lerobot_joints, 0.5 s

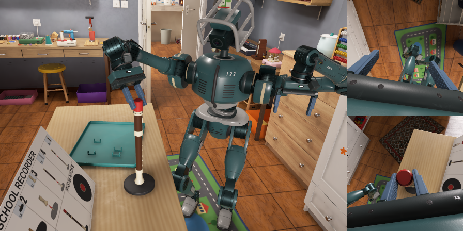R joints 120 32 -104 59 -45 73 142, 613 -141 344, 27 58 -77, 90 -43 -1, 32. L joints 151 75 -114 119 121 -113 63, 300 338 293, 0 0 -100, 27 -96 0, 110. Torso joints 256. Base. Camera 1323 271 718, -83 -33 -45, -39 92 4
{"right_j1.pos": 119.7, "right_j2.pos": 31.6, "right_j3.pos": -104.3, "right_j4.pos": 59.0, "right_j5.pos": -45.0, "right_j6.pos": 72.8, "right_j7.pos": 142.1, "right_grip.pos": 29, "left_j1.pos": 151.4, "left_j2.pos": 75.4, "left_j3.pos": -114.0, "left_j4.pos": 119.1, "left_j5.pos": 121.1, "left_j6.pos": -113.5, "left_j7.pos": 62.5, "left_grip.pos": 100, "t1.pos": 255.8, "forward.pos": 0.0, "left.pos": 0.0, "turn_left.pos": 0.0}

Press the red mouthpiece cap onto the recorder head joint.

{"right_j1.pos": 118.7, "right_j2.pos": 32.5, "right_j3.pos": -104.6, "right_j4.pos": 60.8, "right_j5.pos": -45.5, "right_j6.pos": 71.2, "right_j7.pos": 142.1, "right_grip.pos": 0, "left_j1.pos": 151.3, "left_j2.pos": 75.3, "left_j3.pos": -114.0, "left_j4.pos": 119.0, "left_j5.pos": 121.1, "left_j6.pos": -113.4, "left_j7.pos": 62.5, "left_grip.pos": 100, "t1.pos": 255.7, "forward.pos": 0.0, "left.pos": 0.0, "turn_left.pos": 0.0}
